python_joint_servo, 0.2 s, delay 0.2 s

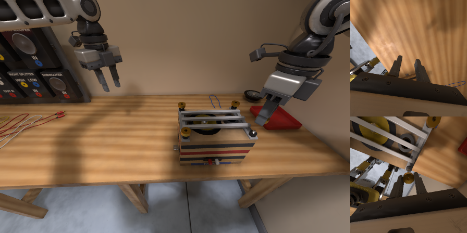R joints 126 59 -104 118 -66 97 -161, 359 -235 1103, 0 0 -100, 63 -78 1, 28. L joints 120 35 -112 73 114 -94 91, 520 229 1115, 0 0 -100, 83 -56 0, 34. Torso joints 420. Base. Head 0 40. Camera 125 0 1302, 77 0 -64, 0 -100 0
right.servo_j([2.202, 1.022, -1.821, 2.052, -1.155, 1.685, -2.810])
right.gripper.move(0.028)
left.servo_j([2.099, 0.606, -1.948, 1.277, 1.995, -1.643, 1.581])
left.gripper.move(0.034)
torso.move(0.420)
base.move(0.000, 0.000, 0.000)
head.move(-0.002, 0.700)

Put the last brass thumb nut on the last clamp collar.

right.servo_j([2.187, 1.028, -1.826, 2.063, -1.171, 1.671, -2.806])
right.gripper.move(0.000)
